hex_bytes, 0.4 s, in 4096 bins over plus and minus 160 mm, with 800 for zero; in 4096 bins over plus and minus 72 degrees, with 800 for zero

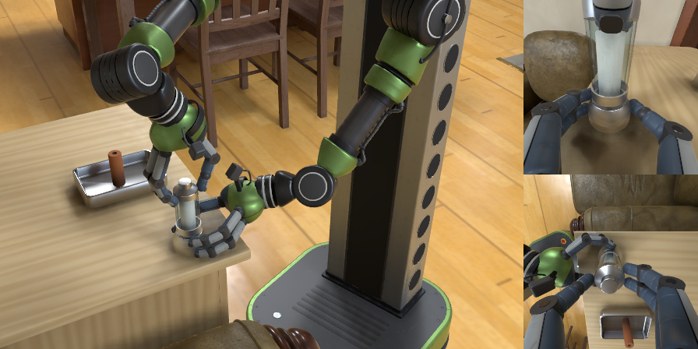R -131 631 875, 0 100 -1, -84 0 -55, 39, tips 0 -31 145, 12 25 146, -12 25 147. L -129 730 876, -79 23 -56, -57 7 82, 47, tips 0 32 145, 12 -30 146, -12 -35 145. Base. Camera 751, 0 57 82, 100 1 0

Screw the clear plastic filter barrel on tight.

80580A7FE8047FCD07D5D8008157FB8007BF7EE8007D17FB800800800800800800BE0800800800800800800800800800800800800
